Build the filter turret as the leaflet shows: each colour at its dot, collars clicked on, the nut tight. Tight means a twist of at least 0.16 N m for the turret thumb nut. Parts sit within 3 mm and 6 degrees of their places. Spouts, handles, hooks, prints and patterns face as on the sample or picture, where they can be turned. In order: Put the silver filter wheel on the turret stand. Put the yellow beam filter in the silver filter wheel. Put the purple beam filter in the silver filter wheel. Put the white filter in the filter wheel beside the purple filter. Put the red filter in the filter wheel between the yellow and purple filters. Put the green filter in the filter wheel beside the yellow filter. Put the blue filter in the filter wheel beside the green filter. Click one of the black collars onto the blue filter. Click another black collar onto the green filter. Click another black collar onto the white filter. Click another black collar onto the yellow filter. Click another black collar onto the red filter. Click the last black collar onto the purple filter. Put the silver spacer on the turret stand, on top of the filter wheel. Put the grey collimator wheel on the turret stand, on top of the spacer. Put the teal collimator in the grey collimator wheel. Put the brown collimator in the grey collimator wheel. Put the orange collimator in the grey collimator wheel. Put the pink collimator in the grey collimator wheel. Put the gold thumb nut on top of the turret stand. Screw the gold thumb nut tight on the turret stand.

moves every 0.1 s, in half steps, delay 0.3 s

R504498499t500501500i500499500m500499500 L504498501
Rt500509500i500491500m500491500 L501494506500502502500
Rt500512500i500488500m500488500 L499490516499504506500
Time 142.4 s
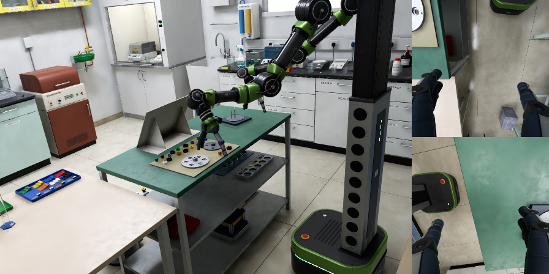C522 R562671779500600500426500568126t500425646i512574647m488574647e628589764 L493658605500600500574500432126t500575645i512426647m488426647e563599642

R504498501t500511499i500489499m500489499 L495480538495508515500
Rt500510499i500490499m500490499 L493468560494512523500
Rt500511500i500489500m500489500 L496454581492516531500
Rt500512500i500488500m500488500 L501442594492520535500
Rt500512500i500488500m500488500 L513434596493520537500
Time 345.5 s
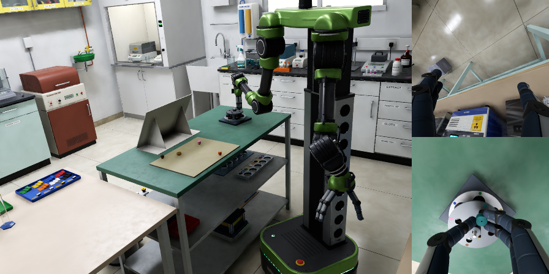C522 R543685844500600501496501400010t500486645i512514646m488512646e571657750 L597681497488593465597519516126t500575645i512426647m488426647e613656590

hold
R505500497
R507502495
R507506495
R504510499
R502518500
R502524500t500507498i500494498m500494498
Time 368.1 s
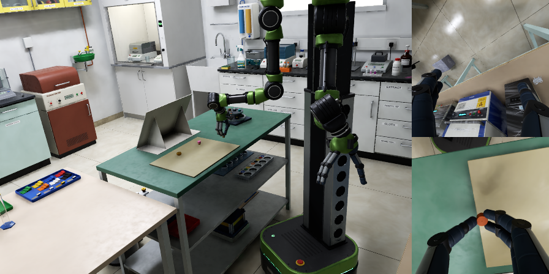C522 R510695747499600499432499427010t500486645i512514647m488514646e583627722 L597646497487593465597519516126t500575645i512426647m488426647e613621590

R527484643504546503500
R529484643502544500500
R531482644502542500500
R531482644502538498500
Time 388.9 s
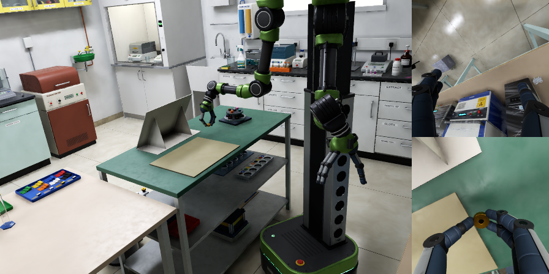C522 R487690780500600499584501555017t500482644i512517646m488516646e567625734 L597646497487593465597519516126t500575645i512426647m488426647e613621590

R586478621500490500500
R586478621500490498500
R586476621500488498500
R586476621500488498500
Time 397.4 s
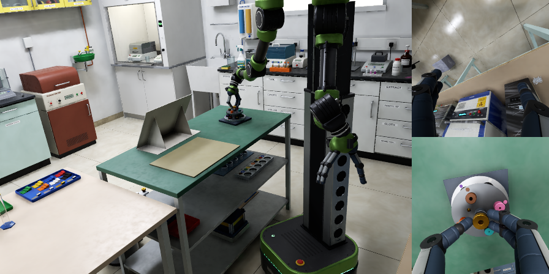C522 R534685848501600501572498569025t500478644i512520646m488521646e567608777 L597646497488593465597519516126t500575645i512426647m488426647e613621590

R501496496498440500500t500505499i500496499m500496499
R500496498498526500500t500515494i500488496m500488496
R500498498500594500500t500524489i500481493m500481493
R500498500500626500500t500519492i500487495m500485495
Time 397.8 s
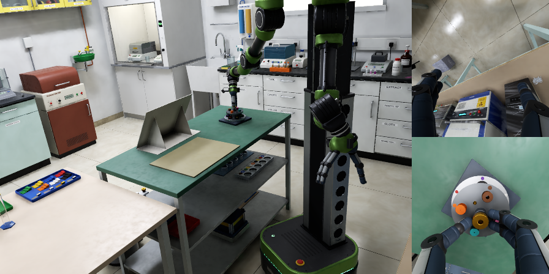C522 R535685848500600501512499599026t500478645i512521647m488521646e560596789 L597646497488593465597519516126t500575645i512426647m488426647e613621590

R500496500500636502500t500517493i500488496
R500496500500640502500i500489496m500487495
R500496500500640502500t500516494m500488496
R500496500502640502500t500515494i500490496
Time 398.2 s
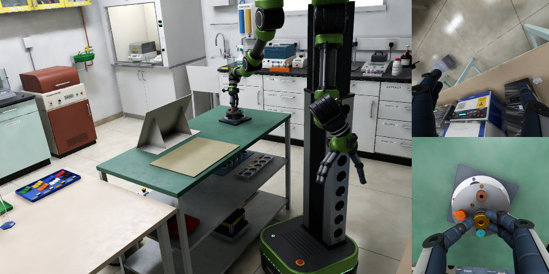C522 R534685848501600501550499587017t500482644i512516645m488517645e563600786 L597646497488593465597519516126t500575645i512426647m488426647e613621590

R500496500502640502500
R502496500502640502500t500514495i500490497
R502498500502638502500m500488496
R502498502502638502500i500490497
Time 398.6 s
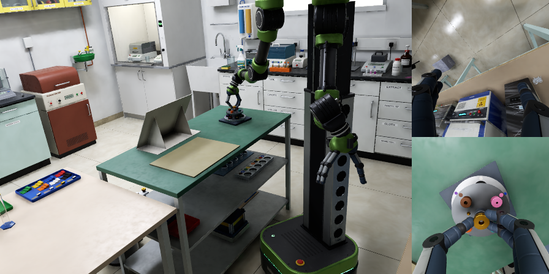C522 R534685848502600500597498524017t500482644i512516645m488517646e569612772 L597646497488593465597519516126t500575645i512426647m488426647e613621590

R502498500502634502500t500513495i500491497m500489496
R502498500504630503500t500512496i500492497m500490497
R500496502504600503500t500511496m500491497
Ri500493497
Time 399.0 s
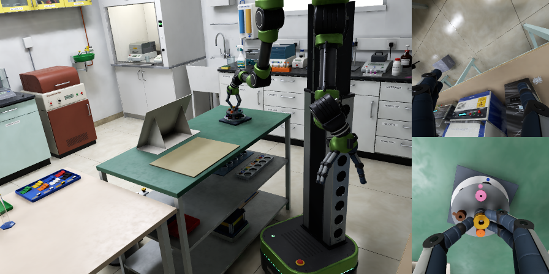C522 R534685849502600499585498448017t500482644i512516646m488517646e571619759 L597646497488593465597519516126t500575645i512426647m488426647e613621590

R500496502502526500500t500510497m500491497
Rt500509497
Rm500491497
Rt500508497i500493498
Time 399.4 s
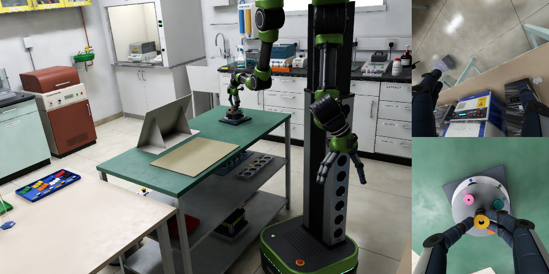C522 R534685849500600500548500412018t500482644i512517646m488518646e571621752 L597646497488593465597519516126t500575645i512426647m488426647e613621590

R500498502500498500500
hold
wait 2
R500498500498460500500t500505498i500495498m500495498
R498498498498418500500t500501500i500499500m500499500
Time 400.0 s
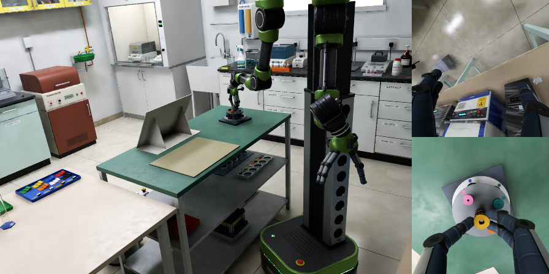C522 R534685849500600500546500411018t500482644i512517646m488518646e571622752 L597646497488593465597519516126t500575645i512426647m488426647e613621590

R498498498500384500500t500499500i500501500m500501500
R498498498500370502500t500498500i500503500m500503500
R500498500500364502500t500498500m500503500
R500498500500360502500
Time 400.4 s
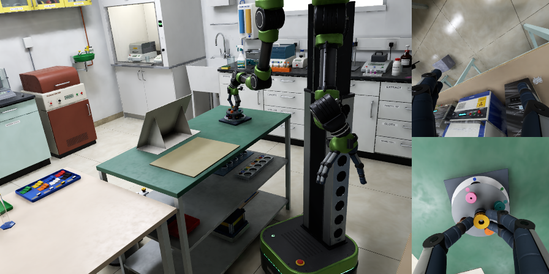C522 R534685849501600499567499426020t500481645i512518646m488518646e571621753 L597646497488593465597519516126t500575645i512426647m488426647e613621590

R500498500499360504500
R500498500499360504500i500501500m500501500
R502498500500360502500t500499500i500502500m500501500
R502496498498362502500m500501500
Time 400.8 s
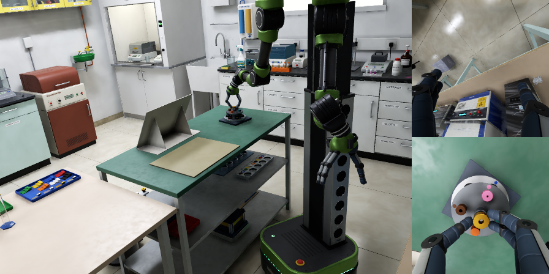C522 R534685848502600500600498494025t500479645i512520646m488521646e571617763 L597646497488593465597519516126t500575645i512426647m488426647e613621590

R502496498498362502500t500498500m500501500
R503496496498362502500
R503496496498360500500
R503496496498366500500t500501501i500499501m500498501
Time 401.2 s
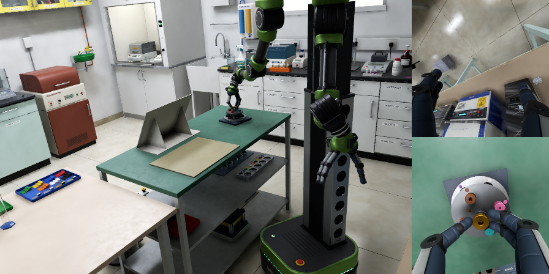C522 R534685848501600501574499568027t500478645i512522646m488522646e568608777 L597646497488593465597519516126t500575645i512426647m488426647e613621590

R501496496498432500500t500503501i500496501m500496501
R500496498498518500500t500504500m500496500
R500498498500590500500t500505499i500496499m500495499
R500498500500624500500t500511496i500492497m500491497
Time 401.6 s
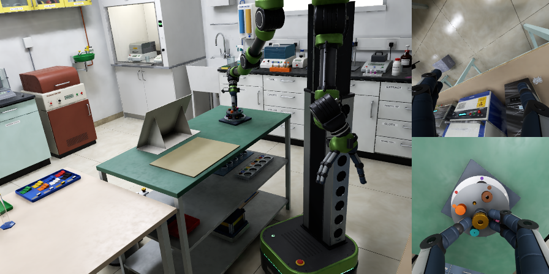C522 R535685848500600501506499600027t500477645i512522647m488522647e560596789 L597646497488593465597519516126t500575645i512426647m488426647e613621590

R500498500500636502500
R500496500500638502500t500509497
R500496500500640502500t500508498
R500496500500640502500t500505499i500498500m500495499
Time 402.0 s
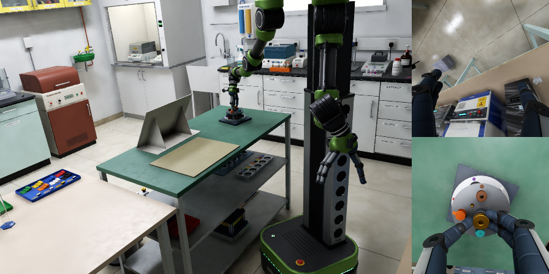C522 R534685848501600501540499592020t500481645i512517646m488518647e563600786 L597646497488593465597519516126t500575645i512426647m488426647e613621590

R500496500502640502500
R502498500502638502500t500504499m500496499
R502498500502638502500t500503499i500498499
R502498500502638502500t500502500i500499500m500497499
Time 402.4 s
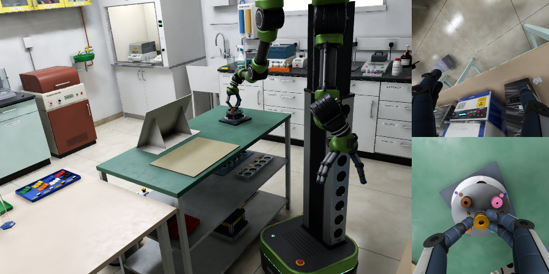C522 R534685849502600500597498526019t500481645i512517646m488518647e569611773 L597646497488593465597519516126t500575645i512426647m488426647e613621590

R500498500502636502500
R500498502504632503500t500502499
R500498502504578503500t500501500m500499500
R500498502502498502500t500500499i500500499m500501500
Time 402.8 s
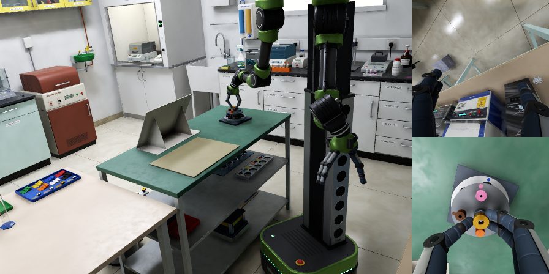C522 R534685849501600499586498449020t500480645i512517646m488518647e571619759 L597646497488593465597519516126t500575645i512426647m488426647e613621590

R500498500500428500500t500498500i500501500m500502500
R500500500500386500500t500497500i500502500m500503500
R500500500500368500500t500496500i500503500m500504500
R498498500500362502500
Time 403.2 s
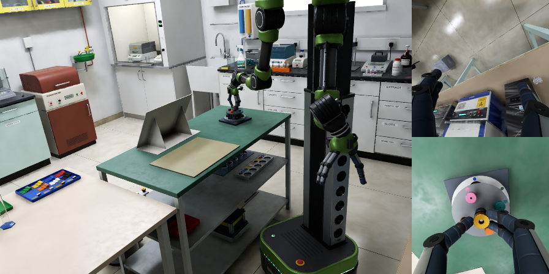C522 R534685849500600499564499424021t500480645i512518647m488519647e571621753 L597646497488593465597519516126t500575645i512426647m488426647e613621590

R500496500499360504500t500499500i500503500
R500496500499360504500
R500498500499362504500
R502498498500362502500
